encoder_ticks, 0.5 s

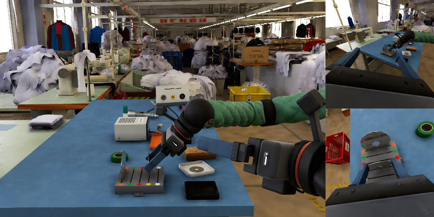R joints 69 37 -68 104 -142 76 57, 910 -101 67, 70 9 -71, 12 -99 0, 64. L joints 27 10 19 130 67 -86 144, 700 280 255, 70 -71 -7, -70 -66 -28, 110. Torso joints 528. Camera 737 791 432, 14 -97 -22, -99 -14 -2
2832,2465,1269,3233,433,2911,2691,64,2361,2162,2264,3524,2811,1073,3683,110,528

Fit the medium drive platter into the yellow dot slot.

2826,2466,1267,3234,427,2907,2693,58,2361,2162,2264,3524,2811,1073,3683,110,528
